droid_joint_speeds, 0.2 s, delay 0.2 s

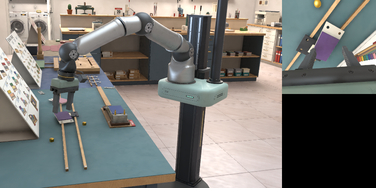R joints 1 61 -18 53 14 60 68, 753 -124 50, 12 -8 -99, 99 12 11, 65. Torso joints 529. Camera 1545 837 471, -78 -57 -28, -60 80 4

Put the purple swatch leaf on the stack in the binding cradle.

[0.08, 0.26, -0.10, -0.54, 0.15, 0.55, 0.95, 0.41, 0.000]
